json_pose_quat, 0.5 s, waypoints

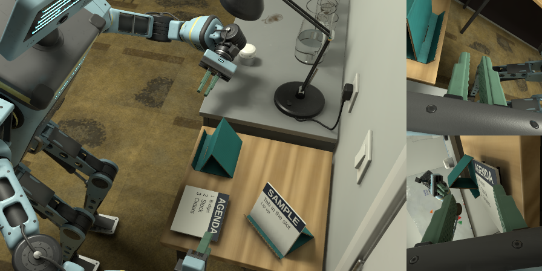R 625 -260 821, 8 97 -24, 0 -24 -97, 46. L 490 209 892, -24 -89 -38, -92 9 38, 13. Base. Camera 739 -749 1807, -17 64 -75, 97 26 1
{"right": {"position": [0.625, -0.260, 0.821], "rotation": [0.614, -0.788, 0.023, -0.031], "gripper": 0.046}, "left": {"position": [0.490, 0.209, 0.892], "rotation": [0.503, 0.631, -0.540, 0.240], "gripper": 0.013}, "base": [0.000, 0.000, 0.000]}

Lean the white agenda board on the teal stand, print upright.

{"right": {"position": [0.626, -0.258, 0.808], "rotation": [0.604, -0.796, 0.016, -0.014]}, "left": {"rotation": [0.503, 0.631, -0.540, 0.239]}}
